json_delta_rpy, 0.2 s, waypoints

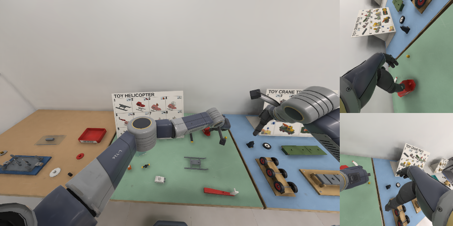R 477 -364 252, 14 2 -99, 78 -61 10, 96, tips 15 -12 123, 21 106 124, 4 106 125, -13 107 122, -28 104 102. L 593 -259 84, 46 11 -88, -22 97 0, 62, tips 15 -9 124, 23 -85 125, 6 -85 125, -10 -40 66, -21 -39 60. Base. Camera 119 2 601, 76 4 -64, 5 -100 0

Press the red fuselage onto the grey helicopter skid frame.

{"right": {"position": {"x": 0.3, "y": -0.1, "z": -0.2}, "rotation": {"roll": 0.0, "pitch": -0.1, "yaw": 0.0}}, "left": {"position": {"x": 20.3, "y": 22.5, "z": -3.2}, "rotation": {"roll": 2.1, "pitch": -8.8, "yaw": -1.1}, "thumb": {"thumb_x": 0.1, "thumb_y": 0.3, "thumb_z": 0.0}, "index": {"index_x": 0.0, "index_y": 0.6, "index_z": 0.0}, "middle": {"middle_x": 0.0, "middle_y": 0.5, "middle_z": 0.0}, "ring": {"ring_x": -0.1, "ring_y": -0.2, "ring_z": -0.1}, "little": {"little_x": 0.8, "little_y": 0.0, "little_z": -1.1}}, "base": {"forward": 0.1, "left": 0.0, "turn_left": 0.0}}
